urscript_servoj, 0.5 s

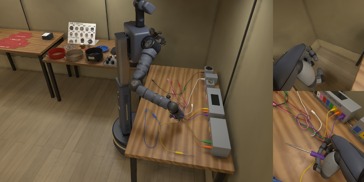R joints -51 32 60 86 91 -81 -50, 114 -580 907, -18 34 -92, 98 4 -17, 2, tips 17 34 106, 18 57 108, 7 45 63, -10 42 56, -22 42 51. L joints -11 35 17 129 35 -78 42, 441 350 1024, 14 -31 -94, -91 -42 0, 12, tips 17 -27 107, 17 -66 108, 6 -44 74, -10 -40 66, -21 -39 60. Torso joints 830. Base. Camera -518 -1590 2032, 25 76 -60, 95 -32 -1
servoj([-0.8871, 0.5627, 1.0512, 1.4925, 1.5876, -1.4087, -0.8789]) # right
rq_move(250) # right
set_thumb([0.017, 0.034, 0.106]) # right
set_index([0.018, 0.057, 0.108]) # right
set_middle([0.007, 0.045, 0.063]) # right
set_ring([-0.010, 0.042, 0.056]) # right
set_little([-0.022, 0.042, 0.051]) # right
servoj([-0.1955, 0.6158, 0.2967, 2.2429, 0.6130, -1.3695, 0.7332]) # left
rq_move(222) # left
set_thumb([0.017, -0.027, 0.107]) # left
set_index([0.017, -0.066, 0.108]) # left
set_middle([0.006, -0.044, 0.074]) # left
set_ring([-0.010, -0.040, 0.066]) # left
set_little([-0.021, -0.039, 0.060]) # left
set_torso([0.830])
set_base([0.000, 0.000, 0.0000])

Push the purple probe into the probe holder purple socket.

servoj([-0.8469, 0.4360, 1.1759, 1.6022, 1.3868, -1.2876, -0.3562]) # right
rq_move(255) # right
set_thumb([0.019, 0.039, 0.104]) # right
set_index([0.020, 0.050, 0.104]) # right
set_ring([-0.011, 0.043, 0.056]) # right
servoj([-0.1973, 0.6150, 0.2970, 2.2431, 0.6123, -1.3677, 0.7326]) # left
set_middle([0.007, -0.044, 0.074]) # left
set_base([0.000, 0.000, 0.0004])
